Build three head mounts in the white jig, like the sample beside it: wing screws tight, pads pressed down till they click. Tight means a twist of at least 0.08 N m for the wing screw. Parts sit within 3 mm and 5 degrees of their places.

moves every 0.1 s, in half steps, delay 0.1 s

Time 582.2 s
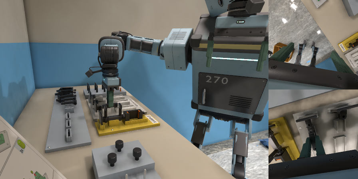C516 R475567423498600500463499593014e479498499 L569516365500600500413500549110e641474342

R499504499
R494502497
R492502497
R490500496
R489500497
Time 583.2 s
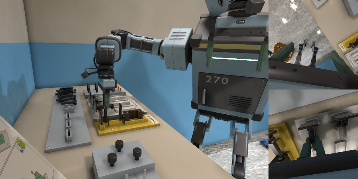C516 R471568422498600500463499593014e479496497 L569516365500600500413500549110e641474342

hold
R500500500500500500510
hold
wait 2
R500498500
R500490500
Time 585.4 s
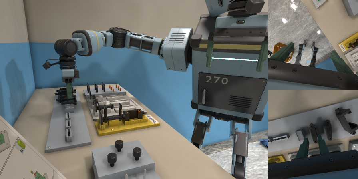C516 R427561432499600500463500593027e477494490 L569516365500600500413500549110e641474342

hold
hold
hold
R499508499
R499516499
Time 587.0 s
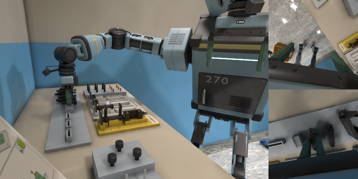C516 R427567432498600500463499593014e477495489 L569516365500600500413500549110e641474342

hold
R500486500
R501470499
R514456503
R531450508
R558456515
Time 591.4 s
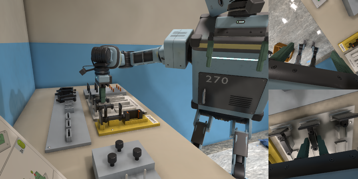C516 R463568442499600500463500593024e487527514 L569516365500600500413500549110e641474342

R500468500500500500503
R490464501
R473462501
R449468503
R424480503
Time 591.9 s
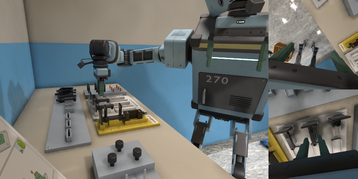C516 R460559442499600500463500593027e485523513 L569516365499600500413500549110e641474342

R409490503
R405498504
R404506506
R404512506e484422453
R415520506e486444449
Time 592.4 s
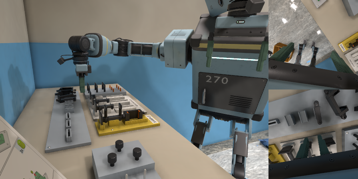C516 R437556443500600500464500593027e481506507 L569516365499600500413500549110e641474342

R435528503
R459526502
R484518501
R499510501
hold
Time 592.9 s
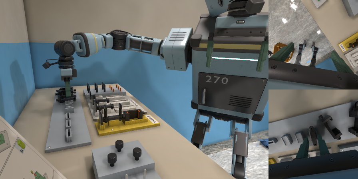C516 R422562444499600500463500593027e478497496 L569516365500600500413500549110e641474342

hold
hold
R499506499
R499514499
R500520500
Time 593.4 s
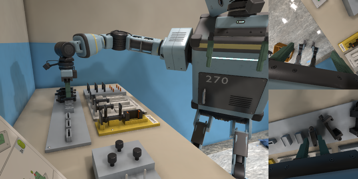C516 R422563444499600500463500593027e478497496 L569516365499600500413500549110e641474342

R500520500
R500516500
R500510500
hold
hold
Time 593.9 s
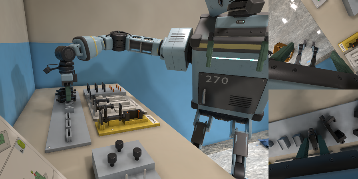C516 R422567444499600500463500593027e478498496 L569516365500600500413500549110e641474342

R500500500501500501473
hold
hold
hold
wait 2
R500484500
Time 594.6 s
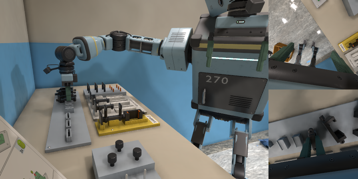C516 R422567444499600500463499593014e478498496 L569516365500600500413500549110e641474342

R501470501
R513458504
R528452511
R554456528499498499500
R576468539
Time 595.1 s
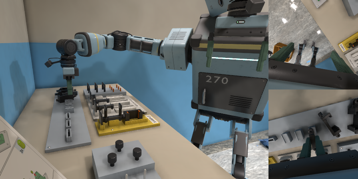C516 R426557446498600500463499593014e481504505 L569516365500600500413500549110e641474342

R589484544e531632559
R592496546e537608545
R591508551504502499500e544578549
R586518549e548554554
R572532541e545532551
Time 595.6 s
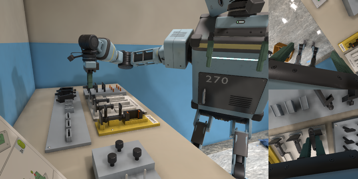C516 R450555458498600500463499593014e492531520 L569516365500600500413500549110e641474342

R552542530e540514545
R530536515e526500531
R510524504e510494516
R500516500e503490508
R499510501e503490508
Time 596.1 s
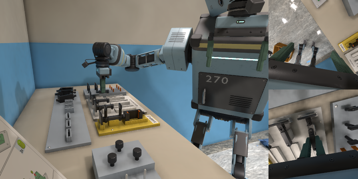C516 R460564463499600500463499593014e497532527 L569516365500600500413500549110e641474342

R500504500
hold
hold
hold
R500502500
R500506500
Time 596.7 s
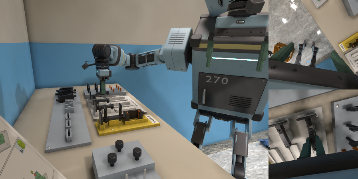C516 R460565463499600500463499593014e497531528 L569516365499600500413500549110e641474342

R499510499e500492503
R499512499e500486506
R499510499e500486506
R497508500
R496504499
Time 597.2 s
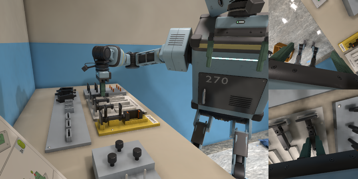C516 R459568463499600500463499593014e497529529 L569516365500600500413500549110e641474342

R492502497
R490500496
R490500496
R490500496
R490500496
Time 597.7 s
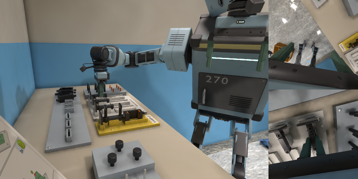C516 R457568462499600500463499593014e496528528 L569516365500600500413500549110e641474342

R490500496
R493500499
R497498500
hold
R500500500
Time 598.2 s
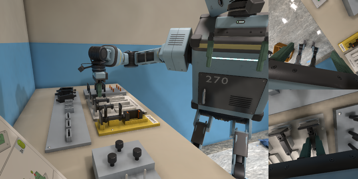C516 R455568461499600500463499593014e495527527 L569516365500600500413500549110e641474342

hold
hold
R500500500500500500510
hold
hold
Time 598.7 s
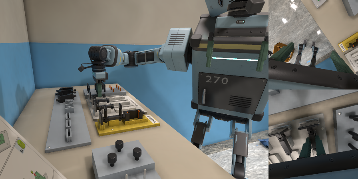C516 R455568461499600500463499593022e495527527 L569516365500600500413500549110e641474342

hold
hold
R500494500
R500486500500500500496
R500474500
R499464499
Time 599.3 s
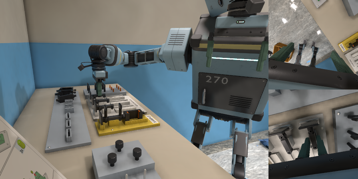C516 R455566461499600500463499593020e495527526 L569516365500600500413500549110e641474342

R484460496500496500500
R465464496500490500500
R439472493500482500500
R418482489500474500500
R408492487500470500500
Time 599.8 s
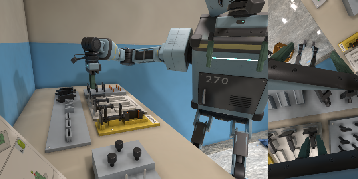C516 R445556460499600500453500588020e491522522 L569516365499600500413500549110e641474342

R405502487501470501500
R405510487501470501500
R408516487500472503500
R424522492500476503500
R445528496500482503500
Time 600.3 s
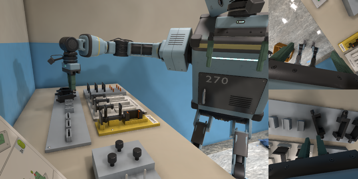C516 R419558456499600500430499571020e480506504 L569516365499600500413500549110e641474342

R469524497
R490516499500498500500
hold
hold
hold
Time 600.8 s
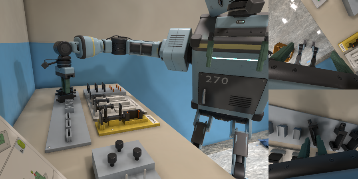C516 R415562456499600500427499568020e479505500 L569516365499600500413500549110e641474342

R501508499
R503518497499498501500
R501528499
R500530500
R500524500
R500516500
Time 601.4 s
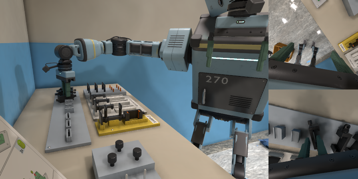C516 R415568455499600500426499568020e479506500 L569516365500600500413500549110e641474342

hold
hold
R500500500500500500480
hold
hold
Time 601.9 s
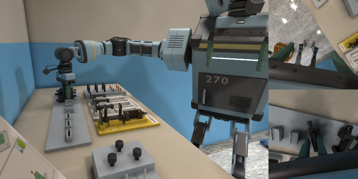C516 R415569455499600499426499568012e479506500 L569516365500600500413500549110e641474342

hold
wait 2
R500494500
R503486500500498500500
R514466494500486500500
R531448489500468500500
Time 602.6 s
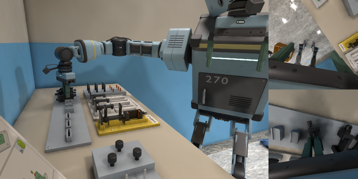C516 R415568455498600499426499567007e479506501 L569516365500600500413500549110e641474342

R561444481501440499500
R585450474501416499500
R598460470500402500500
R603472470501396499500
R607480469501394499500e510516524
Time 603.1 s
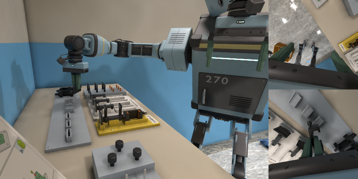C516 R433555450498600499401498511007e482511510 L569516365500600500413500549110e641474342

R609486467501394499500e509508517
R607492469501392499500
R609498467501392499500
R610504469501392499500
R610510469501392499500
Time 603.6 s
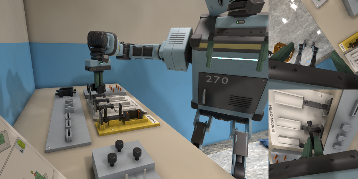C516 R465552440498600500446499416007e485514514 L569516365500600500413500549110e641474342

R607520469501394499500
R600532470501400499500
R579548477501422496500
R555554484501446496500
R530540493500472497500
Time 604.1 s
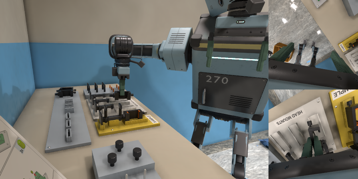C516 R489559434498600500525501403007e483511510 L569516365500600500413500549110e641474342

R510520499
R503508500
R500502500500500500500
hold
hold
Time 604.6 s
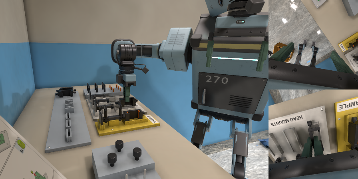C516 R492564433499600500537501407007e482511509 L569516365500600500413500549110e641474342

R500502500
R497508500
R497510500499502499500
R499510499
R499510499
R497508500
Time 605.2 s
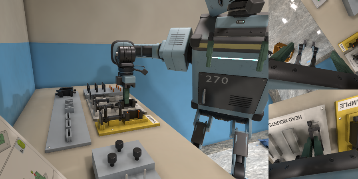C516 R492566433500600500536500407007e482511510 L569516365500600500413500549110e641474342

R496506499
R494502497
R490500496
R489500494
R490500496
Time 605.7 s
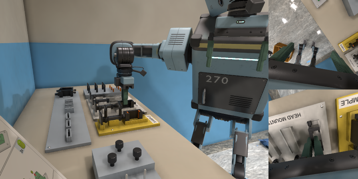C516 R490567432500600500536500407007e482511509 L569516365499600500413500549110e641474342

R490500496
R490500496
R492500497
hold
hold
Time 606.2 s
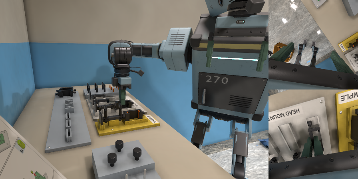C516 R488567431500600500536500407007e482510509 L569516365500600500413500549110e641474342

R500500500500500500510
hold
hold
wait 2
R500496500
R500488500
